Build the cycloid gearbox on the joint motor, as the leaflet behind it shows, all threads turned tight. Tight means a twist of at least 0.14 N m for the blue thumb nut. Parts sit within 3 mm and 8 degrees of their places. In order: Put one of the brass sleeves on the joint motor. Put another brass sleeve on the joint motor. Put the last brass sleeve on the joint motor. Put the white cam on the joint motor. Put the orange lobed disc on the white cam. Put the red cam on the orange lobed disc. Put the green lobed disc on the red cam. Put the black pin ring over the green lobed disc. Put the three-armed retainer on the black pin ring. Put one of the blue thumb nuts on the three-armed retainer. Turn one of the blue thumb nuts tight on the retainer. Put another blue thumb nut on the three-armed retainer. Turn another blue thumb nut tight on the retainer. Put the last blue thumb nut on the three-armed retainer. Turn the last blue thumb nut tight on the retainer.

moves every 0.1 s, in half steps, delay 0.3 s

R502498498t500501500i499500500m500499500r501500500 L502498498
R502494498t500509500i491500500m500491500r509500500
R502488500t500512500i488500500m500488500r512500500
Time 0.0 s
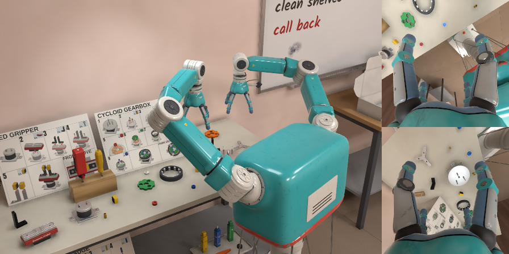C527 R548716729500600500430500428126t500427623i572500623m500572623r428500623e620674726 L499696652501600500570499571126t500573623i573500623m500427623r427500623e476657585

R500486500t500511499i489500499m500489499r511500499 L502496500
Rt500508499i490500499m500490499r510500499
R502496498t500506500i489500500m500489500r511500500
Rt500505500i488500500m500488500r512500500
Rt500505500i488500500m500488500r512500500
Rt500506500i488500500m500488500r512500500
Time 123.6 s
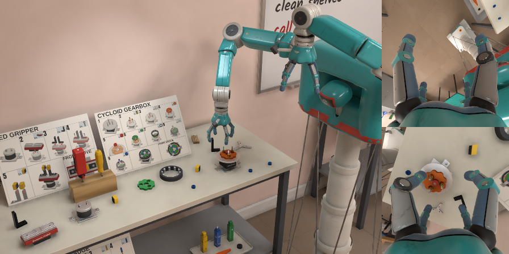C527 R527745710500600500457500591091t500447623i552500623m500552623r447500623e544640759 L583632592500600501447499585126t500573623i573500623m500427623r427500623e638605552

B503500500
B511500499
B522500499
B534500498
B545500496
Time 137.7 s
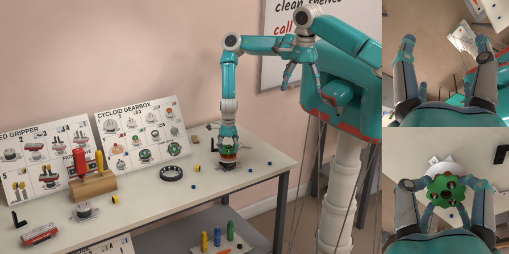C527 R536761711500600500575500566071t500458623i540500623m500543623r458500623e544650756 L584632593500600501447499585126t500573623i573500623m500427623r427500623e639605552

Rm496489498r512500498
Rm496489498r513500498
Ri493500499m496489498
Rm496489498r512500498
Rm496489498r511500498
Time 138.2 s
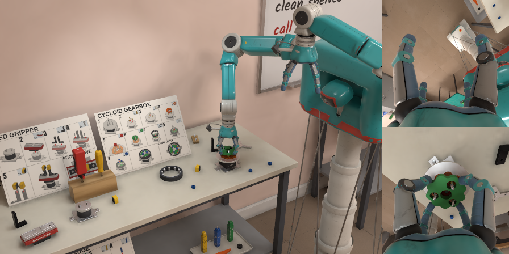C527 R536761711500600500575500566071t500458623i540500623m500543623r458500623e544651756 L584632593500600501447499585126t500573623i573500623m500427623r427500623e639605552

Rm496489498
Rm496489499
R502498502500502502500m496489499
R502500500m496489499
R502504500m496489498
R500506500m496489498r512500498
R500504502m496489498
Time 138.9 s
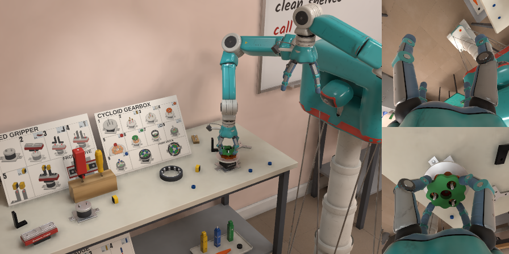C527 R536761711500600500576500565071t500458623i540500623m500543623r458500623e544651756 L584632593500600501447499585126t500573623i573500623m500427623r427500623e639605552

R502502502m496489499r511500499
Rm496489499
Rm496489499
R500498500m496489498r513500498
Rm496489498
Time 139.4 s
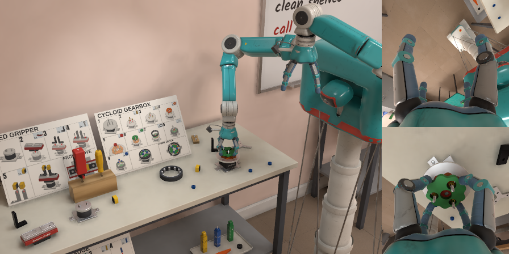C527 R536763711500600500576500565071t500458623i540500623m500543623r458500623e543653755 L584632593500600501447499585126t500573623i573500623m500427623r427500623e639605552

Rm496489498r512500498
R502500502i494500499m496489499r511500498
R502504502m496489499
R500506500m496489499
R500506500m496489498
Ri493500499m496489498r512500498
Rm496489498r511500498
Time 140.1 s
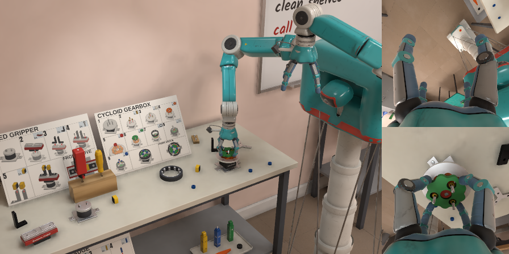C527 R536764711499600500576500565071t500458623i540500623m500543623r458500623e543653755 L584632593500600501447499585126t500573623i573500623m500427623r427500623e639605552

Rm496489499
Rm496489499
Rt500504499i495500499m497492499r508500499
Rt500501500i498500500m499497500r503500500
Rt500499500i501500500m500501500r499500500
Rt500498500i502500500m500502500r498500500
Rt500497500i503500500m500503500r497500500
Rt500496500i505500500m500504500r496500500
Rt500489500i513500500m500511500r489500500
Rt500482500i520500500m500519500r481500500
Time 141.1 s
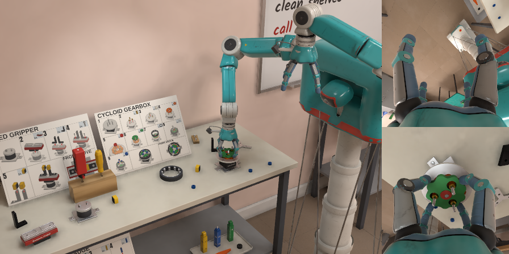C527 R536765711499600500576500565074t500457623i541500623m500544623r457500623e543654755 L584632593500600501447499585126t500573623i573500623m500427623r427500623e639605552

Rt500481500i521500500m500519500r480500500
Ri514500500
hold
Rr498500500
hold
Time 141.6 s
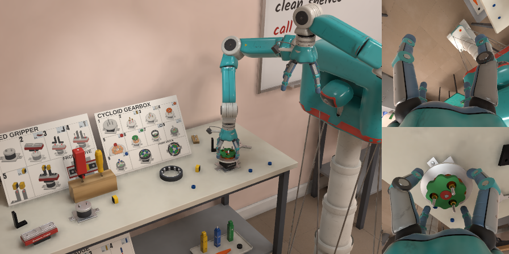C527 R536765711499600500576500565111t500438623i561500624m500562623r439500623e543654755 L584632593500600501447499585126t500573623i573500623m500427623r427500623e639605552

hold
hold
hold
R502494500
R502482500e498484500
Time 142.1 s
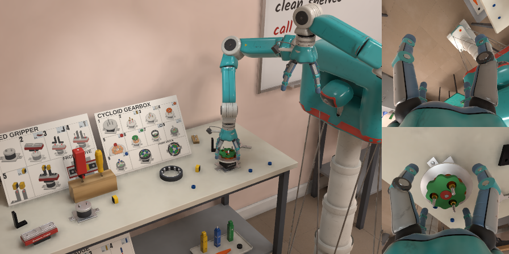C527 R536765711500600500576500565122t500432623i568500623m500568623r432500623e543654755 L584632593500600501447499585126t500573623i573500623m500427623r427500623e639605552

R500466502
R500444502
R496428501
R477434497
R456448496
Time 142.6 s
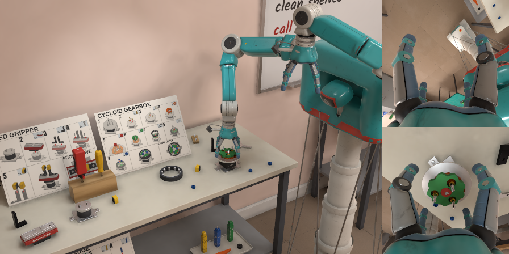C527 R536763711499600500576500565122t500432623i568500623m500568623r432500623e543651755 L584632593500600501447499585126t500573623i573500623m500427623r427500623e639605552

R450462497500500498500
R456472496
R469480497
R479484499
R490490500
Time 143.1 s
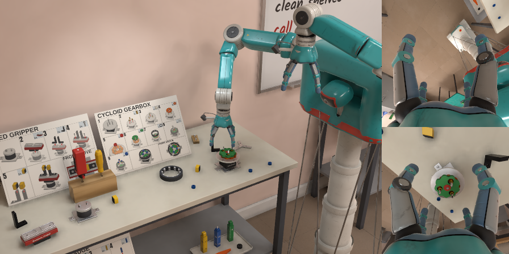C527 R530748710499600500576500565122t500432623i568500623m500568623r432500623e545642759 L584632593500600501447499585126t500573623i573500623m500427623r427500623e639605552

hold
hold
hold
B504500500
B516500498
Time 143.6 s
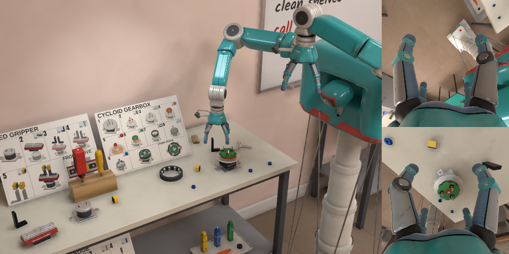C527 R523744709500600500576500565122t500432623i568500623m500568623r432500623e545641758 L584632593500600501447499585126t500573623i573500623m500427623r427500623e639605552

B532500497
B544500495
B549500493
R498500498 B548499492
B540499494
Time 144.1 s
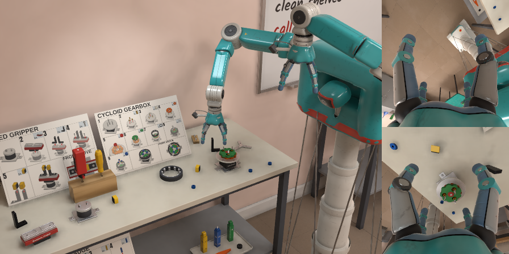C527 R518744706499600500576501565122t500432623i568500623m500568623r432500623e539641754 L580632590500600501447499585126t500573623i573500623m500427623r427500623e632605548

B526499500
hold
hold
hold
hold
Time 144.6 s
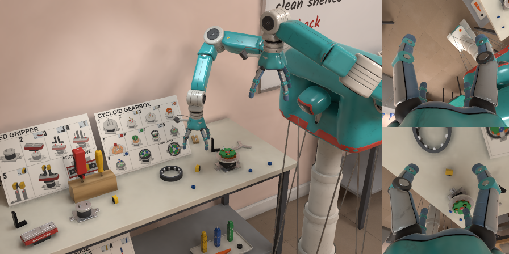C527 R500745697500600500577500563122t500432623i568500623m500568623r432500623e523641746 L558633579501600501449499586126t500573623i573500623m500427623r427500623e612605537

hold
hold
hold
hold
hold
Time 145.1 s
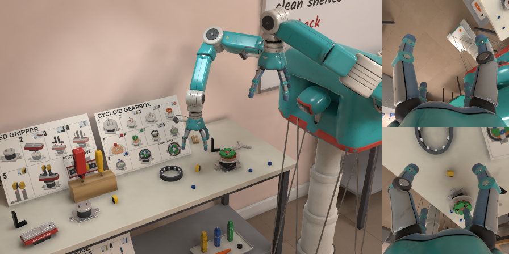C527 R499744696500600500577500564122t500432623i568500623m500568623r432500623e522641745 L558632578500600501449499586126t500573623i573500623m500427623r427500623e611605537

hold
R489508496 B500500500
R477518497
R460532497
R447542493
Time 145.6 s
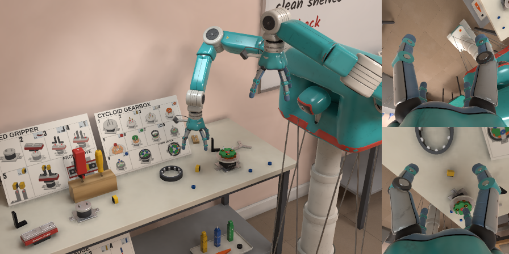C527 R499744696500600500577500564122t500432623i568500623m500568623r432500623e522641744 L558632578500600501449499586126t500573623i573500623m500427623r427500623e612605537

R438550489500498500500
R432554489
R437550492
R445544494
R454536494
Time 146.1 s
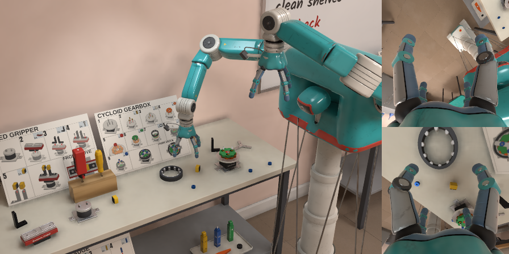C527 R487754694500600500577500564122t500432623i568500623m500568623r432500623e518650737 L558632578500600501449499586126t500573623i573500623m500427623r427500623e612605537

R464528496
R472520496
R481512498
R492504500500498500500
R498500500
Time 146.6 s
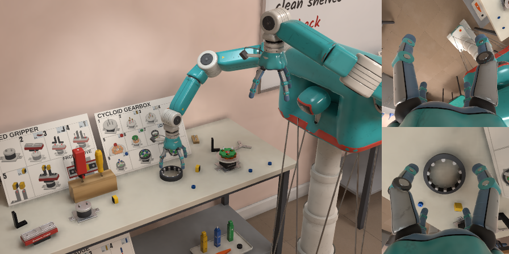C527 R473766692500600500576500565122t500432623i568500623m500568623r432500623e516664725 L558632578500600501449499586126t500573623i573500623m500427623r427500623e612605537

hold
hold
hold
R503508503500500502500
R503522503
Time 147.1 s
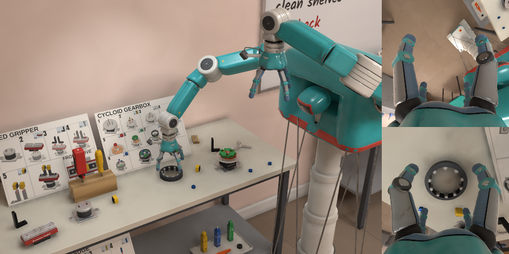C527 R470768692501600500576499565122t500432623i568500623m500568623r432500623e516667722 L558632578500600501449499586126t500573623i573500623m500427623r427500623e612605537

R503534503
R502536500498500500500
R502534502
R500528500
R502522500
